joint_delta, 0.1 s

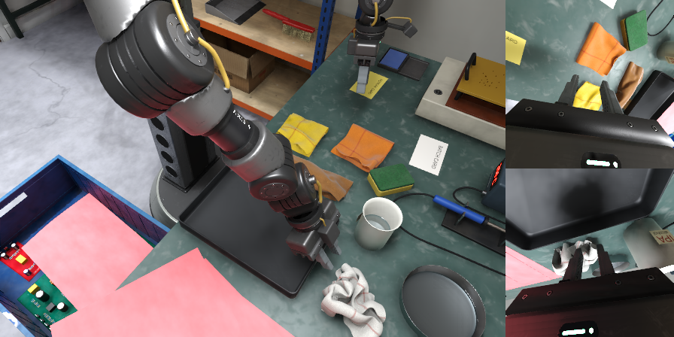R joints 59 28 -123 62 -8 -20 -55, 598 -296 59, 51 7 -86, -1 100 8, 26. L joints 70 19 -114 96 -50 -29 -6, 462 108 168, 17 -14 -98, 22 -96 18, 40. Torso joints 945. Base. Camera 637 -634 741, -35 51 -79, 83 56 0

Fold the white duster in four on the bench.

R473477496455534483488500
